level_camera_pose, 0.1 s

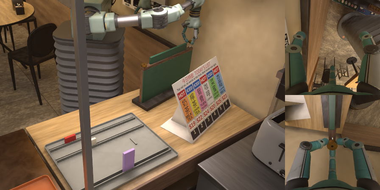R 318 696 1687, 0 100 0, -27 1 96, 25, tips 0 -21 146, 18 10 146, -18 10 146. L 44 686 1967, 0 100 0, -10 0 -99, 142, tips 0 82 147, 71 -41 147, -71 -41 147. Base. Camera 974, 3 54 84, 100 -5 0
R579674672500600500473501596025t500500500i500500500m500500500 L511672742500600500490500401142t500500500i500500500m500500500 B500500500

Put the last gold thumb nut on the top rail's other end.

R579674672500600500473501596010t500502499i497499498m504497498
